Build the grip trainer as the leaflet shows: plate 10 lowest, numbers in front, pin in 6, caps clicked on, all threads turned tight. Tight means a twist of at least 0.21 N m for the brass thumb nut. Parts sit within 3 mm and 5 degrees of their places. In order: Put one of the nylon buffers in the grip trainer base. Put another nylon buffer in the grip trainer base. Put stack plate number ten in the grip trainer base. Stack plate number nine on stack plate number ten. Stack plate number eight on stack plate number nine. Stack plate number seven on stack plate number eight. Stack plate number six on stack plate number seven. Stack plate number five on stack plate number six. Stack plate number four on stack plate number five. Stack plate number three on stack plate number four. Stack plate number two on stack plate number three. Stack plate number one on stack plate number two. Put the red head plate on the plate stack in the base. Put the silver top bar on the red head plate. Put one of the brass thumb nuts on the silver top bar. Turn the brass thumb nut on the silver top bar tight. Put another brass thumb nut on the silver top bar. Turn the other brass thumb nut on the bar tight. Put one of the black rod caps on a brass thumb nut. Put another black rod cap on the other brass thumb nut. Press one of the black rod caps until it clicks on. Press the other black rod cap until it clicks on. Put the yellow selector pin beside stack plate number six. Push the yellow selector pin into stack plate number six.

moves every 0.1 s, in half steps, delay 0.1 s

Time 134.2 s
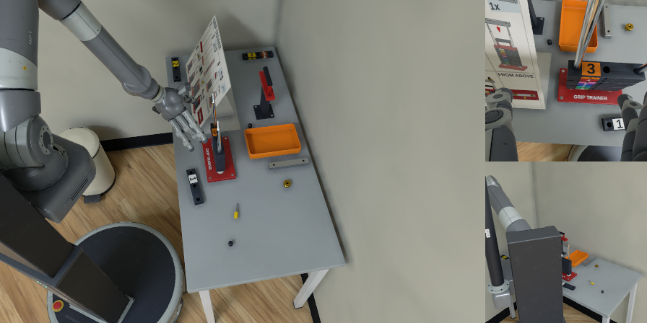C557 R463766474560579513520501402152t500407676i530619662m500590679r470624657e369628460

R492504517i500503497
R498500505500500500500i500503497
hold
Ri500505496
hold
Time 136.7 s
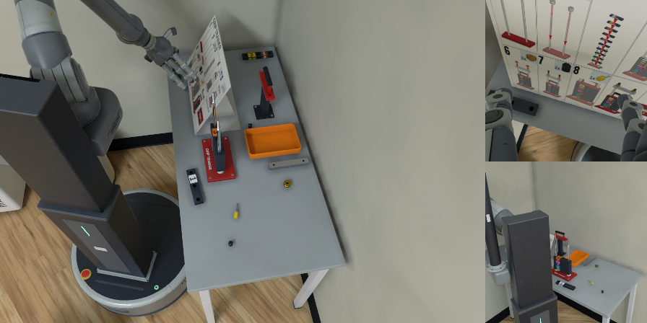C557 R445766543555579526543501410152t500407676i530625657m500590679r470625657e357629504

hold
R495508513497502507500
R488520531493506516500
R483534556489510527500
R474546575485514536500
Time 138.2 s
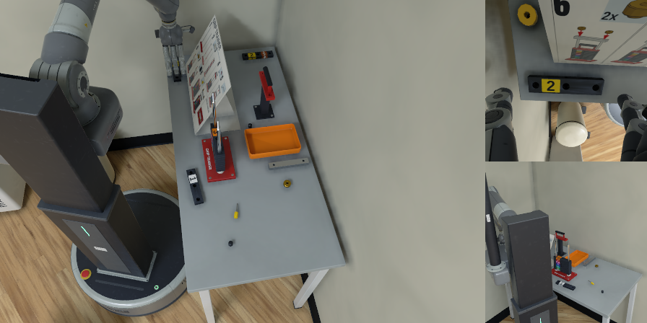C557 R431790579500600500519499402152t500407676i530625657m500590679r470625657e396650519

R500502500
R500512500
R500524500
R500538500
R500548500
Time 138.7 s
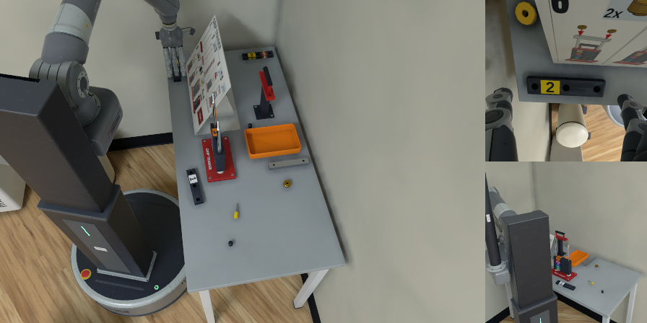C557 R430794578500600500519500402152t500407676i530625657m500590679r470625657e396654520

R500546498
R502534500
R502520500
R500512500
R500506500
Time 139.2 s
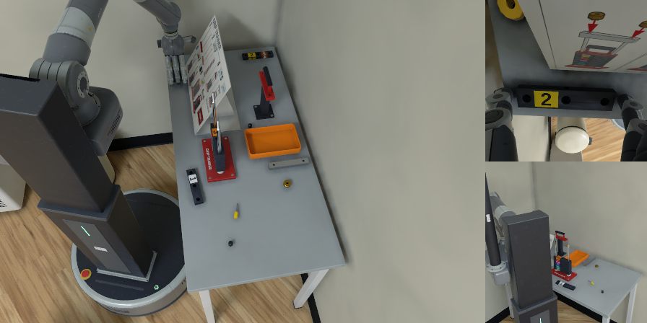C557 R431803578500600500519500402152t500407676i530625657m500590679r470625657e397661521

hold
hold
Rt500504500m500497500
Rt500512500m500488500
hold
Rt500508501i500499501m500494502
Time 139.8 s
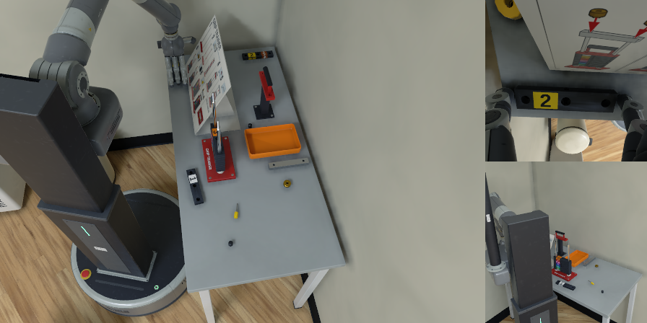C557 R431804578500600500519500402148t500413676i530625657m500585678r470625657e397661521

Rt500514505i500494505m500475506r500495504
Rt500528507i500493506m500452506r500493506
Rt500534507i500493506m500442503r500493506
Rt500535505i500492506m500443501r500492506
Rt500536505i500492506m500443501r500492506
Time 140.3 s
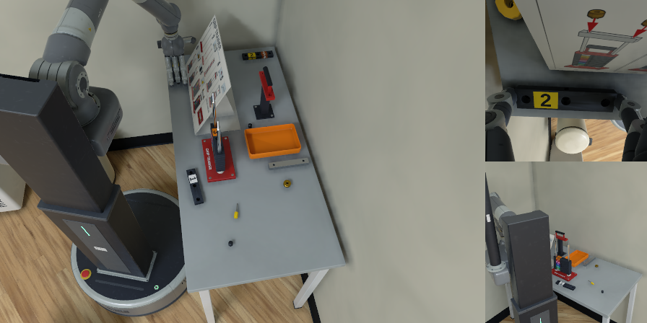C557 R431803578500600500519500402143t500415677i530618663m500582679r470618663e397661521

Ri500492506r500492506
Ri500492505r500492505
Ri500492505r500492505
R500500500i500492505r500492505
R500494500i500492505r500492505
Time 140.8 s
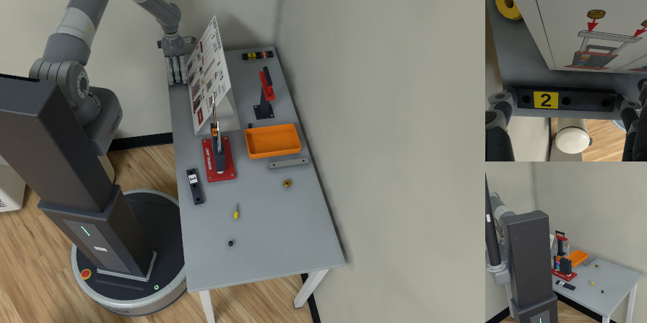C557 R431803578500600500519500402143t500416677i530606671m500582679r470606671e397660521

R500482500e505482495
R502464498
R507446484
R512434467
R520424445
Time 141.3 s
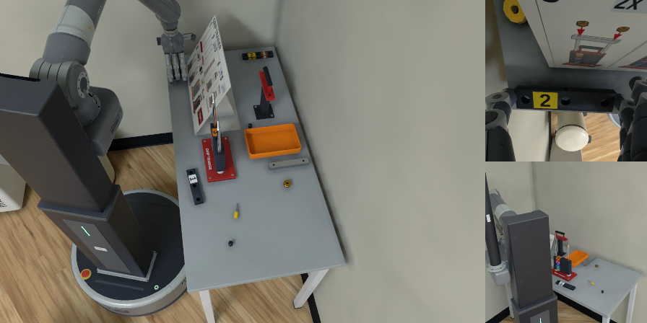C557 R432795576500600500519500402143t500415677i530599675m500581679r470599675e398650518

R528420425
R531418412498500502500
R533416408
R535416409
R534416407
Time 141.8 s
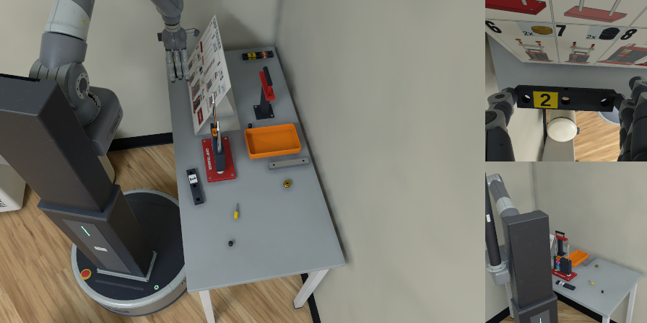C557 R440773554500600501519501402143t500415677i530599675m500581679r470599675e403623504

R534416407
R534416407
R535416409e511430424
R535416409
R535418407498500502500
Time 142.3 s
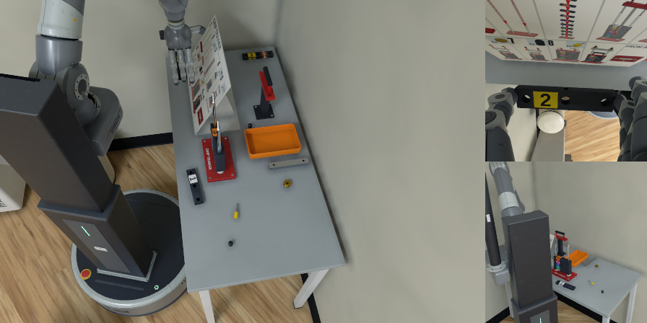C557 R449750529500600501519501402143t500415677i530599675m500581679r470599675e405602483

R535418407
R537416409
R537418409
R542428406
R550440402
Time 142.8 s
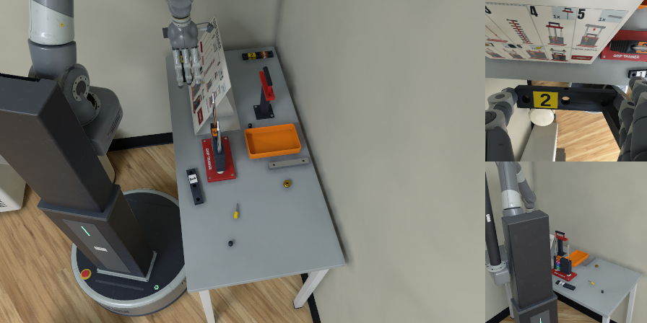C557 R458728503499600501520501402143t500415677i530599675m500581679r470599675e403588459

R560452400
R567464399
R569476396
R569484396
R561496398
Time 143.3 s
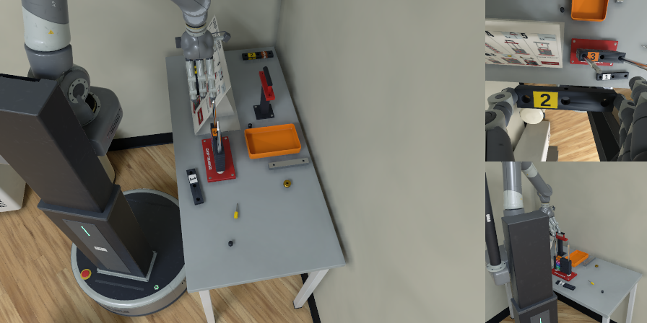C557 R475719475499600501520501402143t500415677i530599675m500581679r470599675e406586448

R553508406498500500500
R540512427
R527510452
R512504477
R503500493498502500500
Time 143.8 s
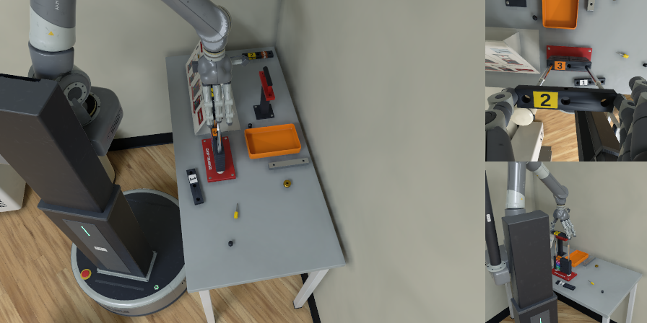C557 R487721455498600501520501402143t500415677i530599675m500581679r470599675e413588448

hold
hold
R500500500500500498500
R498506500
R498516502
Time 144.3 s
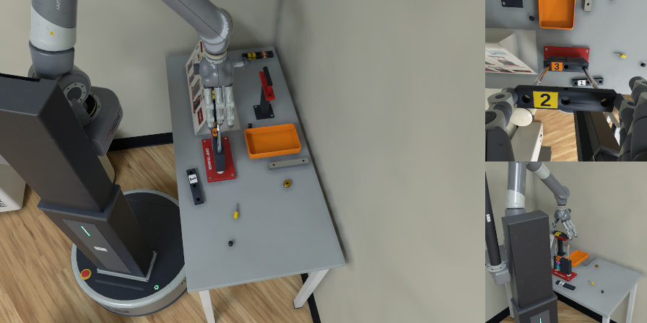C557 R487722455498600500519500402143t500415677i530599675m500581679r470599675e414588449

R500526502
R500536500
R498542498
R500540500500500502500
R502532500501500506500
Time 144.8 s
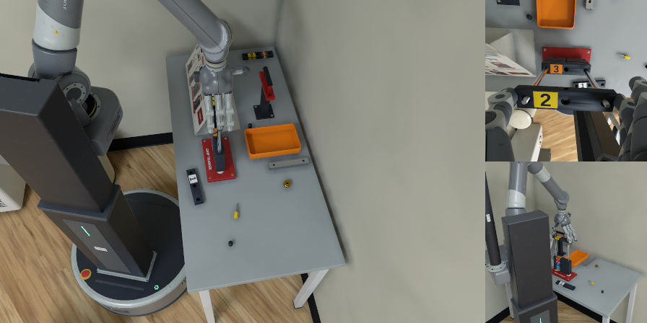C557 R487732455498600500519500402143t500415677i530599675m500581679r470599675e420592454

R504524501497500517500
R504516501494500530500
R507514503492500540500
R507514503491500547500
R506514501491500549500e590578523
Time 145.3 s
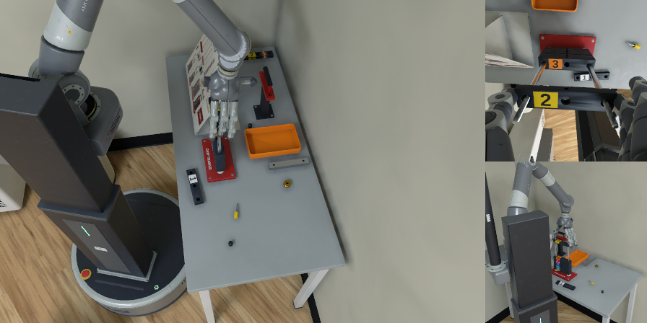C557 R488738455472596495519500402143t500415677i530599675m500582679r470599675e438605463

R506520501491500547500e591584516
R504540501491500538500e581588516
R504562501493500528500
R502584502497500515500
R500600500
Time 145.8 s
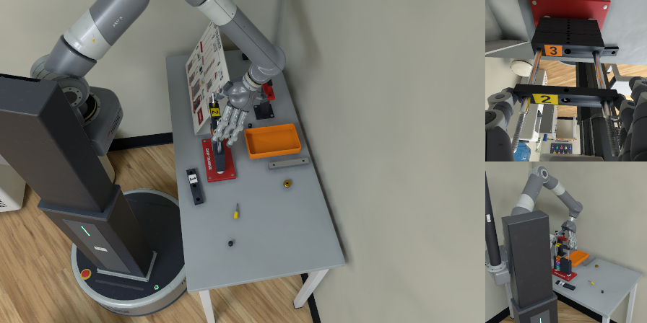C557 R488748455441580488520500402143t500415677i530599675m500581679r470599675e458628468

R500594500
R500572500
R500542500502500500500
R500520500t500527505i500501499m500458504
R500508500t500509502i500500499m500486503
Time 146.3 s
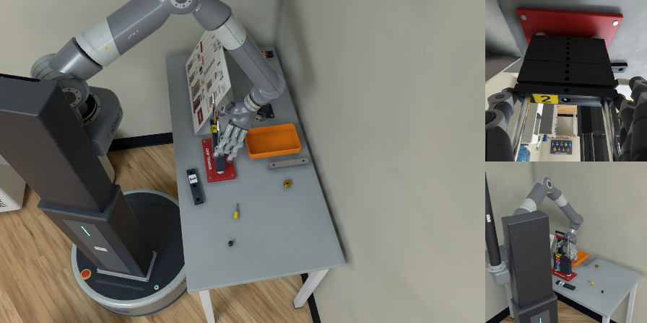C557 R488768455440579489519501402143t500415677i530599675m500581679r470599675e465640470

Rt500499500i500501500m500501500
R500502500t500498500i500500501m500502500
Rt500497500i500500501m500502501
Rt500496500m500502501
Rt500495500i500511492m500504500r500512492
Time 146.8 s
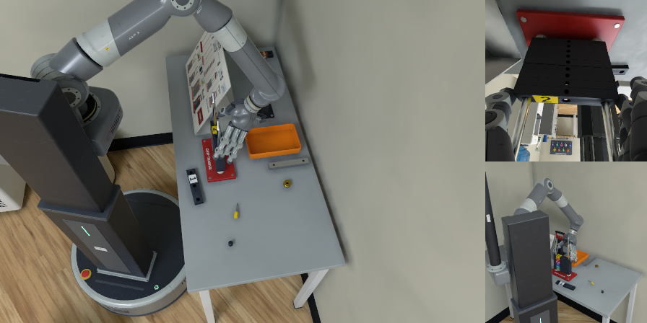C557 R489769455440579489519501402151t500412677i530600675m500586679r470599675e465640470

R500498500i500513492r500514491
R506488501i500519486m500503499r500515490
R516472501i500516488r500515489
R528446496r500512491
R537422491i500507494r500509493
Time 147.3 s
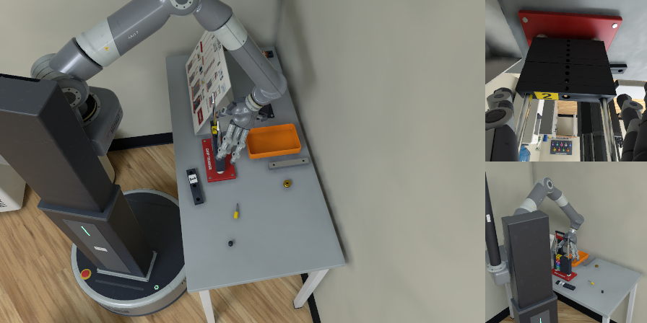C557 R491764455440579489519501402152t500407676i530619661m500590678r470618663e464637468

R539402480
R537390472i500502498
R532388467t500500499
R521398463500500500500r500500499
R493428453499500496500
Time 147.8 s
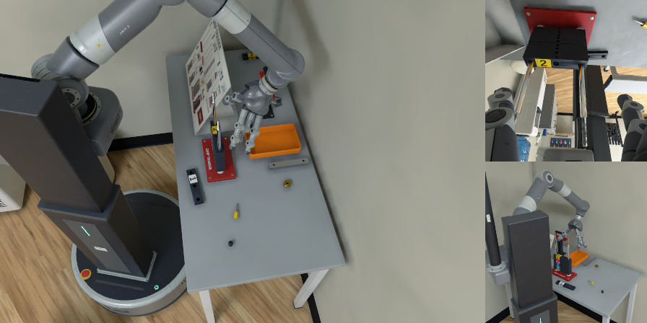C557 R501736449441580489519501402152t500408677i530624657m500590678r470624657e459624461

R460462443500498492500r500501499
R429496433502496489500r500505496e450430473
R411518424503498485500r500505496
R405528421503498483500
R406534427503496483500
